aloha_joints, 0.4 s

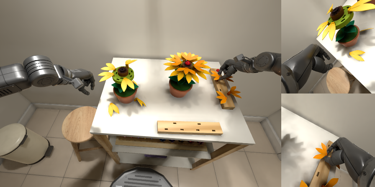R joints 96 52 -119 67 113 -28 7, 625 -371 858, 1 24 -97, 100 2 1, 1, tips 15 35 124, 16 59 125, 6 44 72, -10 40 64, -21 39 58. L joints 87 73 -94 122 60 -52 40, 446 265 903, 0 0 -100, -94 33 0, 7, tips 15 -31 124, 15 -62 125, 7 -44 74, -10 -40 66, -22 -39 59. Torso joints 275. Base. Head 5 49. Camera 96 6 1358, 61 5 -79, 8 -100 0
[1.520, 1.266, -1.643, 2.126, 1.054, -0.906, 0.698, 0.07, 0.015, -0.031, 0.124, 0.015, -0.062, 0.125, 0.007, -0.044, 0.074, -0.010, -0.040, 0.066, -0.022, -0.039, 0.059, 1.683, 0.912, -2.073, 1.164, 1.980, -0.485, 0.122, 0.01, 0.015, 0.035, 0.124, 0.016, 0.059, 0.125, 0.006, 0.044, 0.072, -0.010, 0.040, 0.064, -0.021, 0.039, 0.058, 0.275, 0.000, 0.000, 0.000, 0.082, 0.861]

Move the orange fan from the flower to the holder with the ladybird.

[1.520, 1.266, -1.643, 2.126, 1.054, -0.905, 0.697, 0.07, 0.015, -0.032, 0.124, 0.015, -0.062, 0.125, 0.007, -0.044, 0.074, -0.010, -0.040, 0.066, -0.021, -0.039, 0.059, 1.671, 0.908, -2.070, 1.158, 1.978, -0.479, 0.119, 0.00, 0.016, 0.036, 0.124, 0.017, 0.056, 0.125, 0.006, 0.044, 0.072, -0.010, 0.040, 0.064, -0.021, 0.039, 0.058, 0.275, 0.000, 0.000, 0.000, 0.082, 0.861]
